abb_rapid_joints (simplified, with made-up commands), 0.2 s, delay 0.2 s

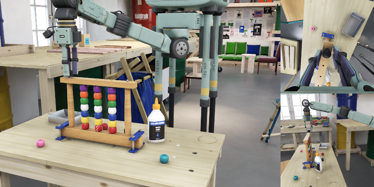R joints 35 109 -94 37 -75 103 78, 875 -177 253, 0 0 -100, -96 -26 0, 34. Torso joints 611. Camera 1731 499 414, -88 -41 -23, -42 91 0
MoveAbsJ [34.8,109.5,-94.1,37.4,-74.8,103.2,78.4], v10, fine, tool0;
g_MoveTo 34.0;
Set_torso [611.2];

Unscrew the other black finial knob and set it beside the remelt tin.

MoveAbsJ [34.6,110.9,-98.9,37.4,-70.3,101.6,134.4], v100, fine, tool0;
